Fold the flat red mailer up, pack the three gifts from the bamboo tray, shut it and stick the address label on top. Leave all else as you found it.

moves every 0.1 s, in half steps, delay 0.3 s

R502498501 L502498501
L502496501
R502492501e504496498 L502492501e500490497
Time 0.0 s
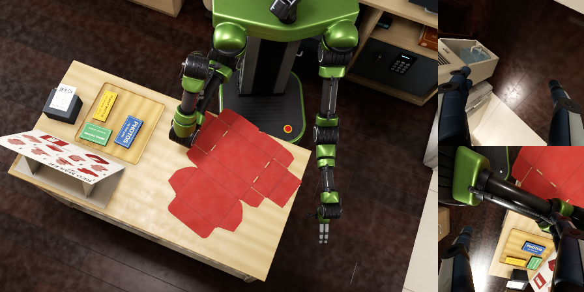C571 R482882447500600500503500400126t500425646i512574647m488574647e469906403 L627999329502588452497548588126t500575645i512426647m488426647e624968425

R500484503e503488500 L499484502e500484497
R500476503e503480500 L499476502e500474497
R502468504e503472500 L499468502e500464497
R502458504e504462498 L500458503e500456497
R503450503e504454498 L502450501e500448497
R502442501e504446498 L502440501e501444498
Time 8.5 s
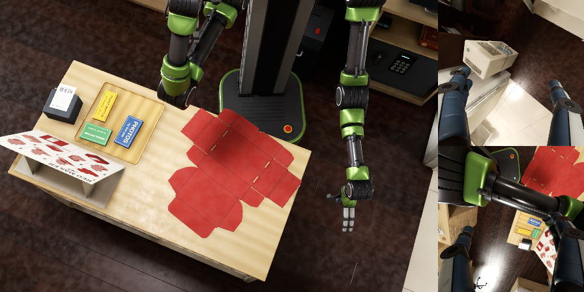C571 R482784449503599514497514401126t500425646i512574647m488574647e469814404 L627939328502588452497548588126t500575645i512426647m488426647e624868425

R499514514542514496500
R499514514545514495500
R499512514549516494500
R499512514553516495500
R497508513556514494500
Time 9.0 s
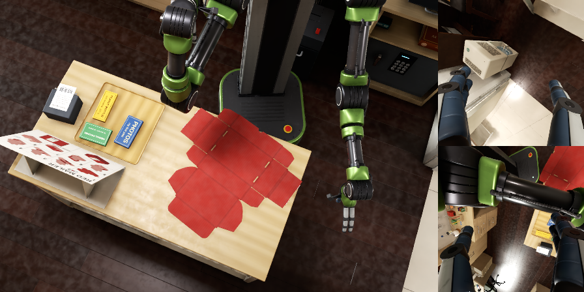C571 R481787452509592539488540409126t500425646i512574647m488574647e470827406 L627939328502588452497548588126t500575645i512426647m488426647e624868425

R497508510559512494500
R496504507562512494500
R496504505566510495500
R494502501569508494500
R491502495572506494500
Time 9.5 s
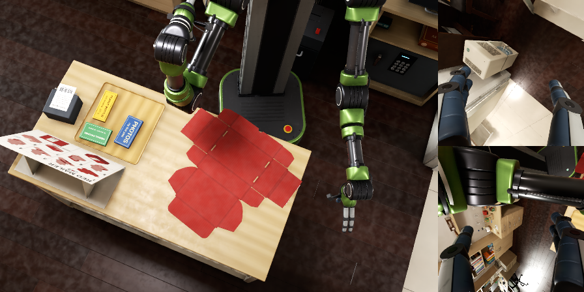C571 R481789454517574565483567428126t500425646i512574647m488574647e473845413 L627939328502588452497548588126t500575645i512426647m488426647e624868425

R489502488573504493500
R485504483576502492500
R483506476579500489500
R480512468580498488500
R478516461582494485500
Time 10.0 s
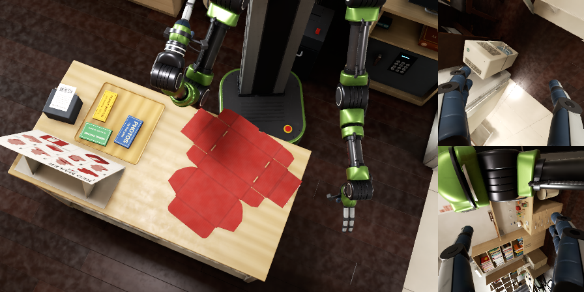C571 R479789454524532592484594472126t500425646i512574647m488574647e479864427 L627939328502588452497548588126t500575645i512426647m488426647e624868425

R474524453584492483500
R470532448585488481500
R467544442585486479500
R464556440586484474500
R463572434586484470500
